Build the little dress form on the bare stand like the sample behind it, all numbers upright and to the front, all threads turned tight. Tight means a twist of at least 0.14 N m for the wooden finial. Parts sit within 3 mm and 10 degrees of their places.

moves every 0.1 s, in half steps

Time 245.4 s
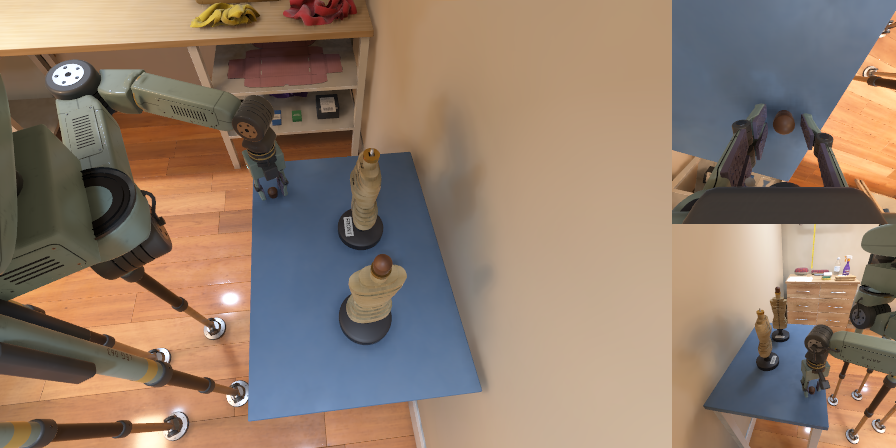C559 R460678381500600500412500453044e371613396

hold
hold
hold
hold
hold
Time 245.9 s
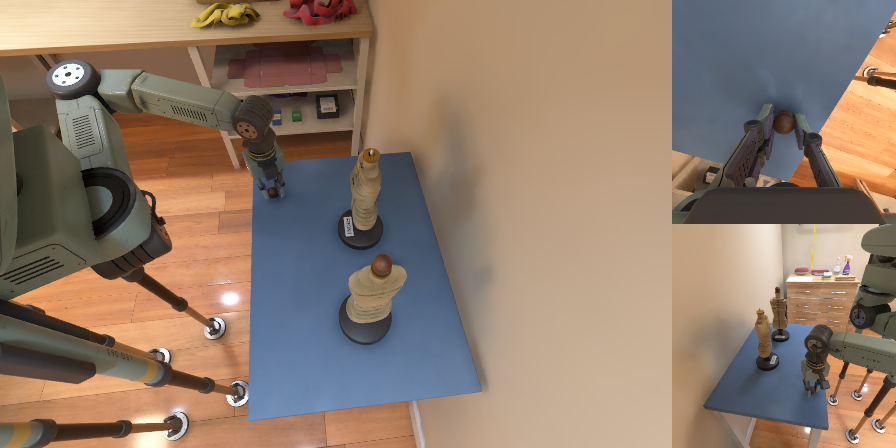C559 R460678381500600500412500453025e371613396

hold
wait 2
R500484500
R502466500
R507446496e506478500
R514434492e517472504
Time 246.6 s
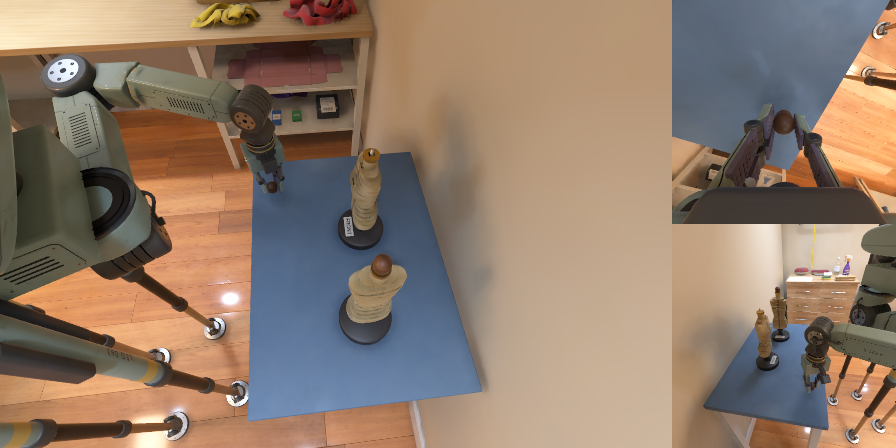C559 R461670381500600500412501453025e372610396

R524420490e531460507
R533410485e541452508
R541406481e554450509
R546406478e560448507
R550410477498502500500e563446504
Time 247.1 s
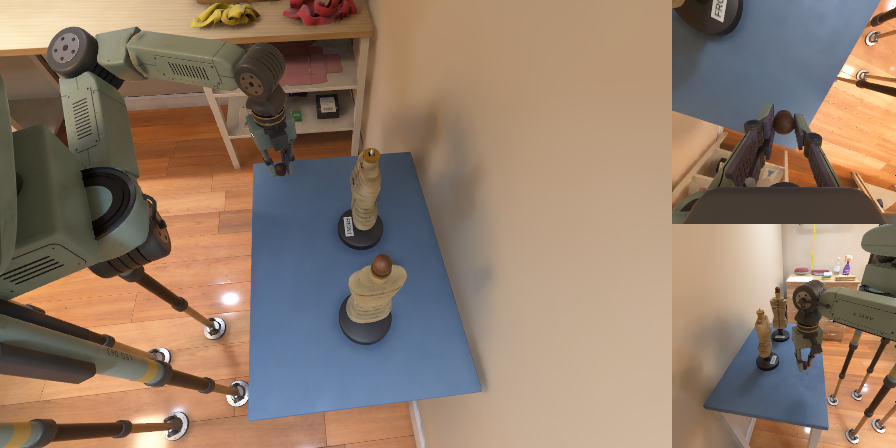C559 R471646376500600500412500453025e383598398

R554410476
R555410473500502500500
R553410474
R553408474
R554408476
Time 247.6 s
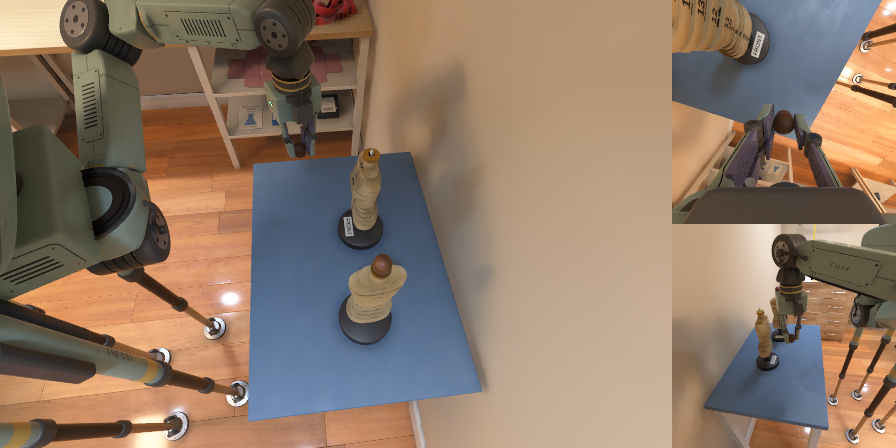C559 R484624370500600500411500454025e399583396

R556410475e567452481
R559412474e574460481
R564422469e590480487
R572434467e595484484
R579454463e593478476
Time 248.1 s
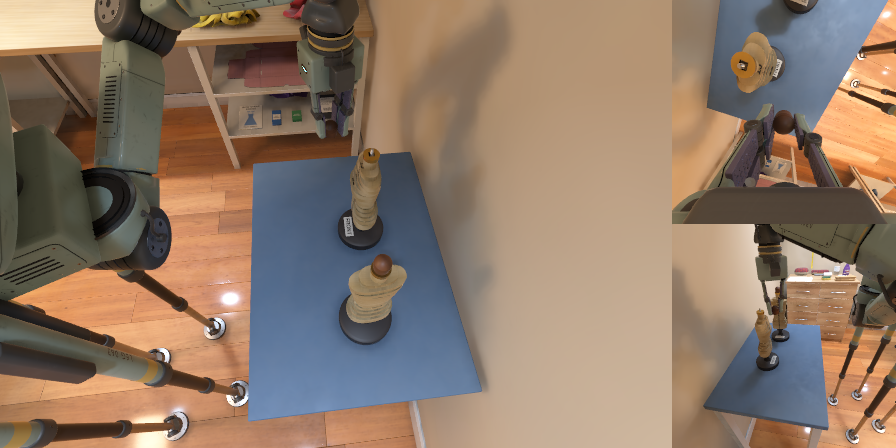C559 R502601361500600500411500455025e420574391

R581472463e585478470
R574488466e574490475
R559500474e559500481
R544504480e544502487
R529504486e529502493
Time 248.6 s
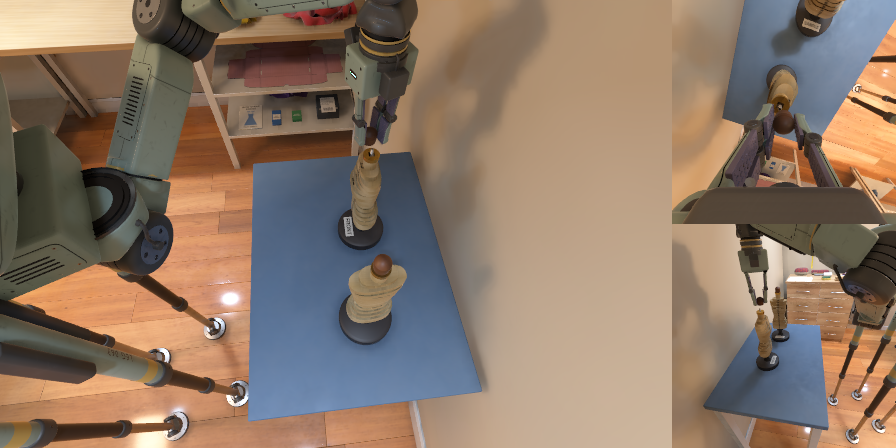C559 R517599354499600500411500455025e439571385

R515502494
R506504499
hold
hold
R498510500
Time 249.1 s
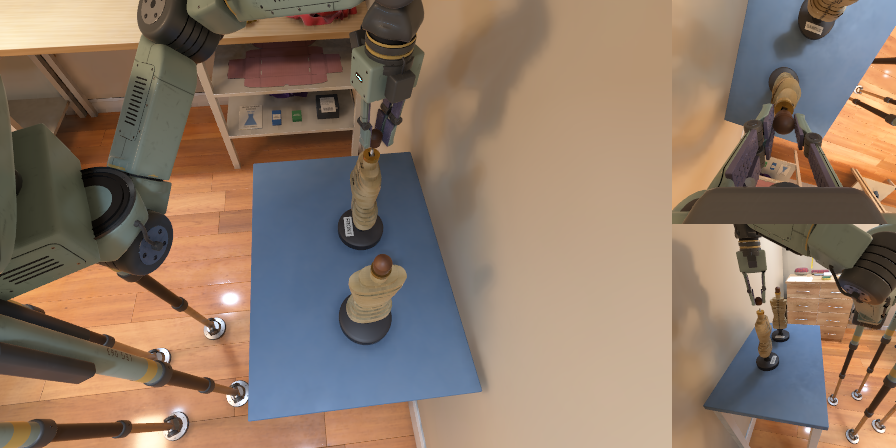C559 R519600353500600500411500455025e440571384

R498518500
R500522500
R500518500
R500516500
R500514500
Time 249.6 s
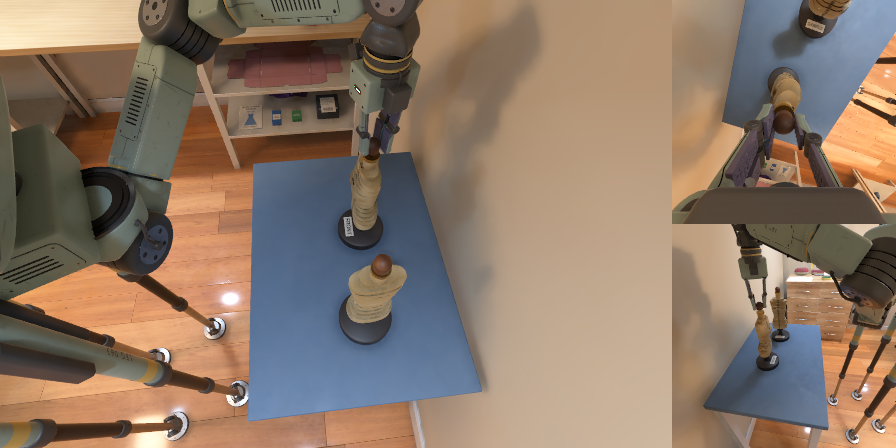C559 R518604353500600500411500454025e440573386

hold
hold
R500502500500524500505
R500502500498550500500
R500502500498582500500
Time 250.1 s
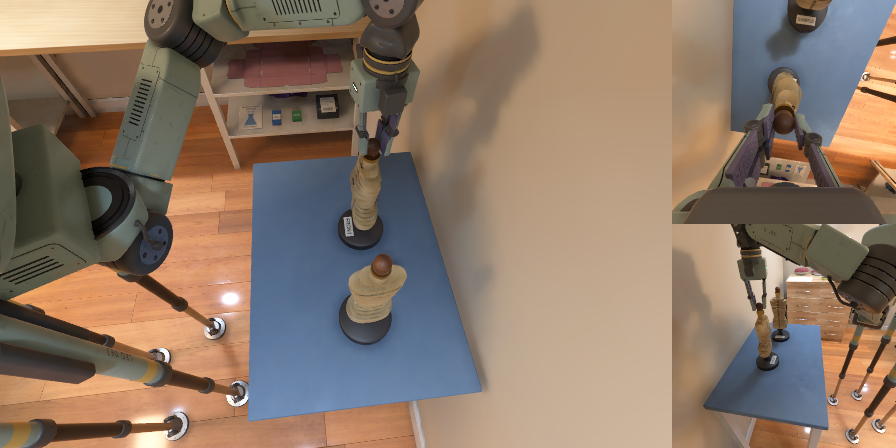C559 R518605353500600500403500476025e441575387

R500502500500604500500
R500502500500616500500e529548515
R500502500500620500500
R500502500498618500500e514520505
R500502500498620500500e500498500
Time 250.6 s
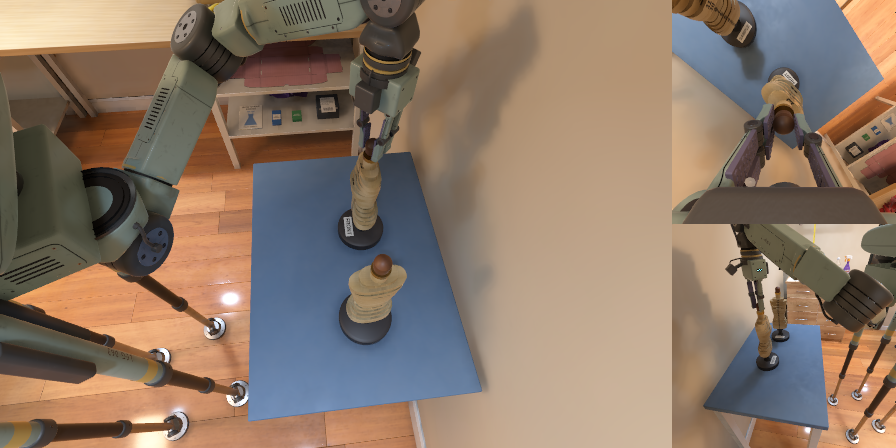C559 R518605354500600500430500572025e446584390

R500502500500620500500e500502502
R500502500500618500500e500500500
R500502500498616500500e502504501
R502502500498618500500e500500500
R501502498500618500500
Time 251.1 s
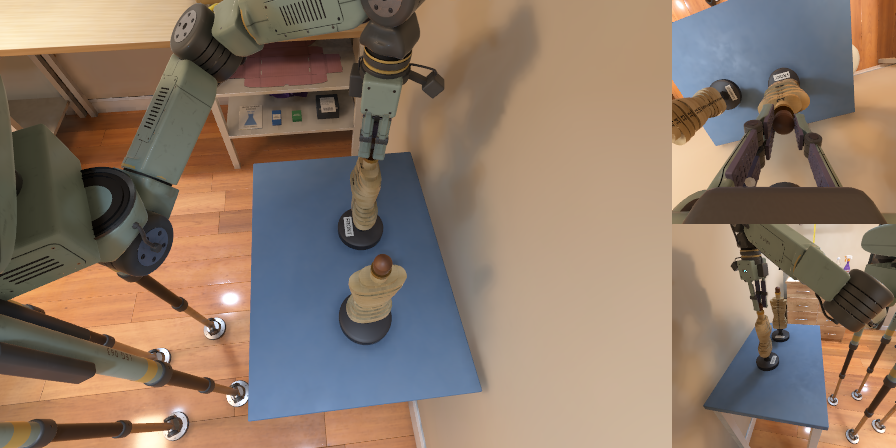C559 R518605354500600500529500596025e446584390

R500502498500620500500e509512502
R500502498498618500500e504506501
R500502498498618500500e502500500
R500502498500620500500e502502501
R500502498500618500500e502500500
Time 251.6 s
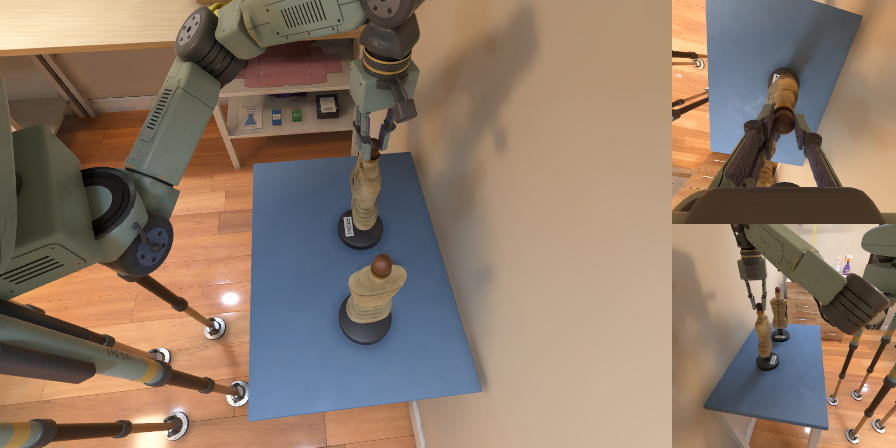C559 R518605354500600500598499522025e447586391

R500502498500620502500e502502500
R500502498500620502500e502502500
R500502498498620500500e500500500
R500502498498618500500e500500500
R500502498500616500500e500500500
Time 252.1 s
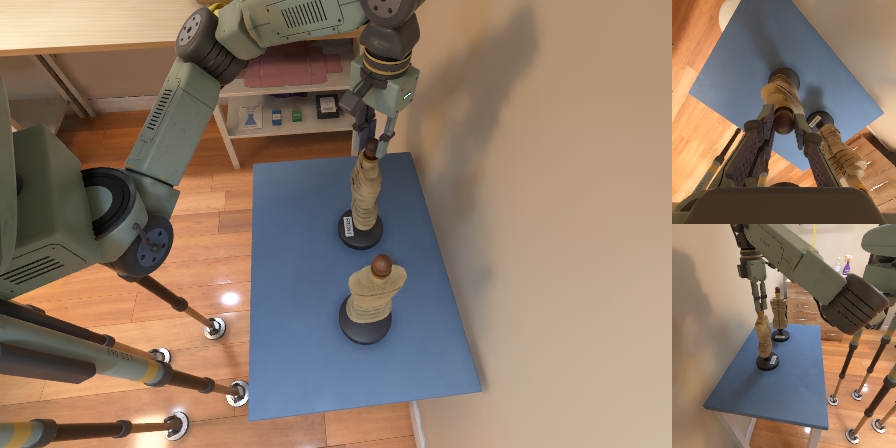C559 R519605353500600500566500425025e447586390

R500502498500616500500e500500500
R500502498500594500500e500500500
R500502498500566502500e502500500
R500502498500536502500
hold
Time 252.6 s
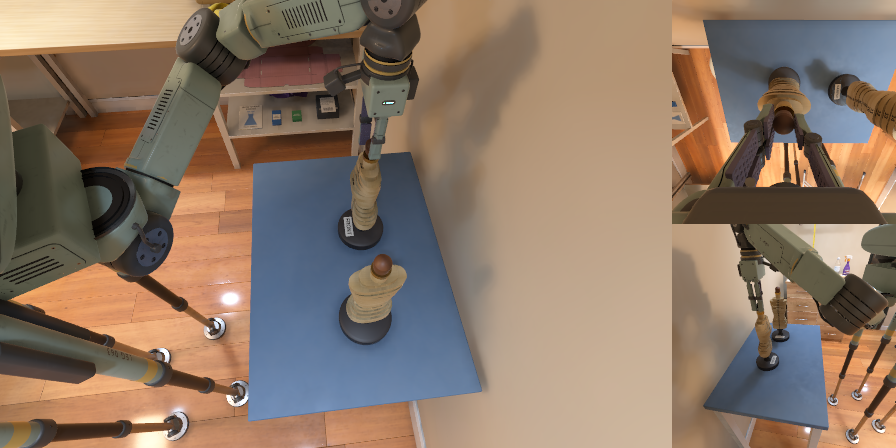C559 R518605353500600500509500400025e448586390

hold
hold
R500502500500500500510
hold
hold
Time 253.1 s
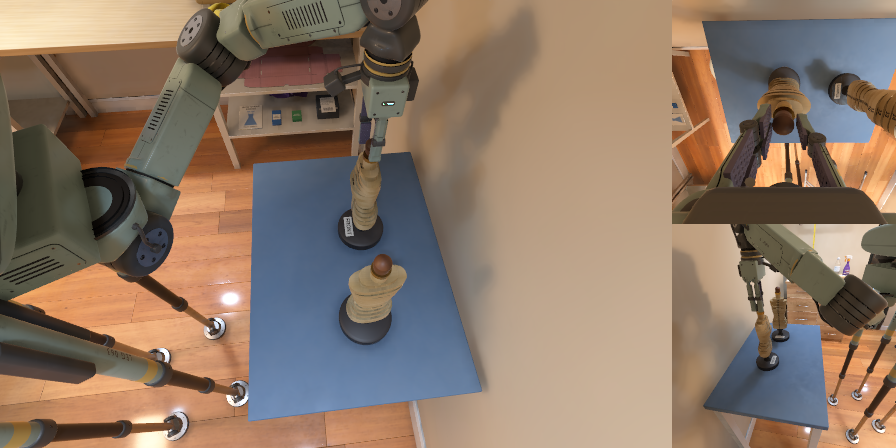C559 R518606353500600500509500400035e448586391

hold
R500498500500486500500
R500498500500466500500
R500498500500436500500
R500498500500406500500e475464490
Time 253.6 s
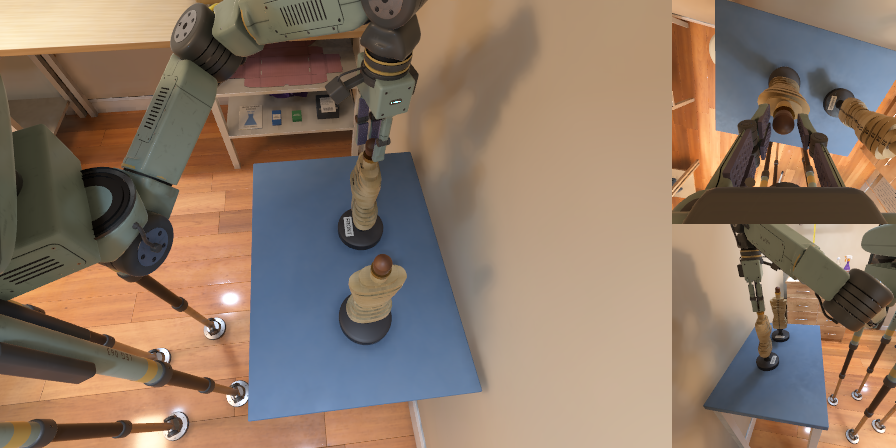C559 R519605353500600500541500409035e446584390

R500498500500390500500
R500498500500384500500
R500500500500382498500e482474492
R500500500500382498500e491490498
R500500500500382500500e498498500
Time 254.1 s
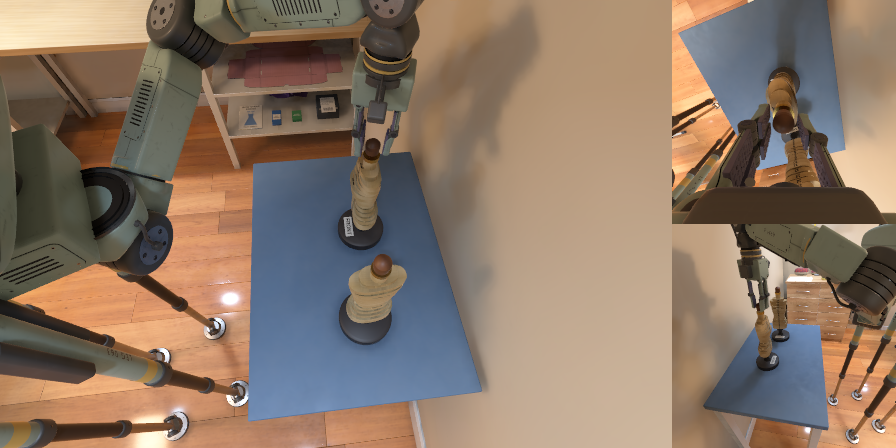C559 R519605353500600500598500479035e441576387

R500500500500382500500e502504501
R500500500502380500500e498498499
R500500500502380500500e498498499
R498500500500382500500e502504501
R500500500500384500500e503506503
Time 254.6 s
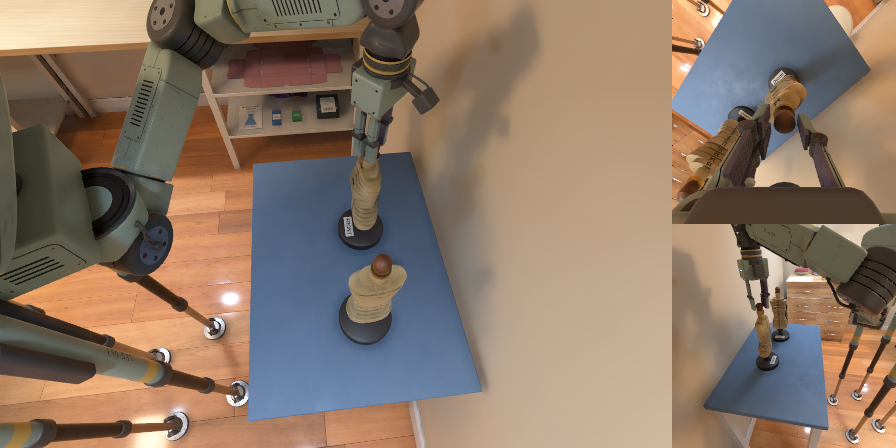C559 R518605353500600500557500582035e441576387

R500502502500384500500e500500500
R500500500500382500500e498498500
R498500500500384500500e498498499
R500500500500382500500e500500500
R500500500500380500500e500500500
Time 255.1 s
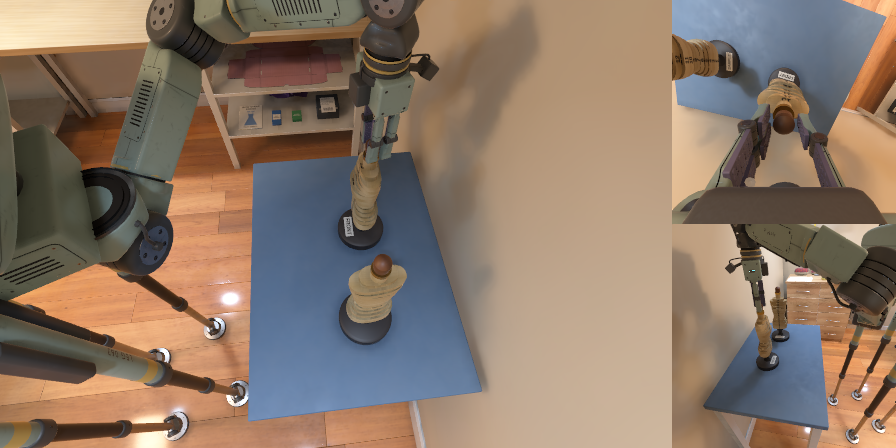C559 R518605354500600500465500594035e441576387

R500500500500384500500e498496499
R500500500502382500500e500500500
R500500500502380500500e504504501
R500500498500380500500e500498498
R500500500500382500500e500498498
